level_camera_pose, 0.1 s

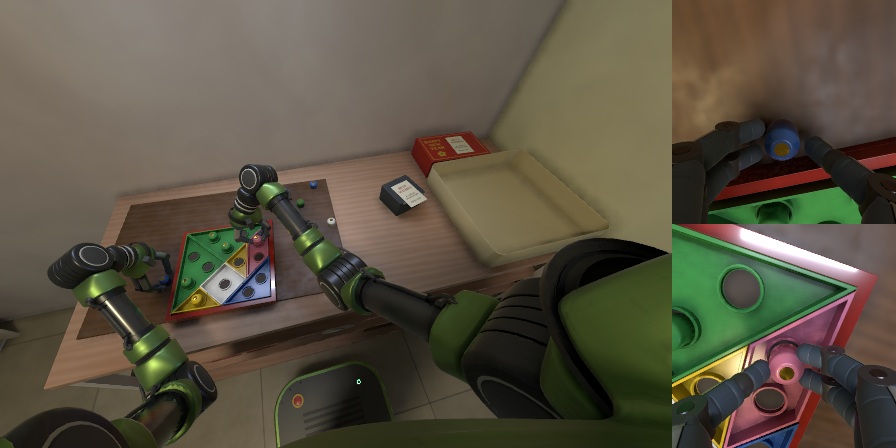R -260 658 432, 0 100 0, 83 0 56, 20, tips 0 -19 145, 12 18 147, -12 19 147. L -518 678 300, 0 100 0, 14 0 99, 33, tips 0 26 146, 12 -24 147, -12 -25 147. Base. Camera 714, 0 80 60, 100 0 0
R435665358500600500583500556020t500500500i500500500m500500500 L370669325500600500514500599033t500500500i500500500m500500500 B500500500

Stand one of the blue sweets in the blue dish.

R435665358500600500583500556006t500507497i500493498m500493498 L370670325t500499500
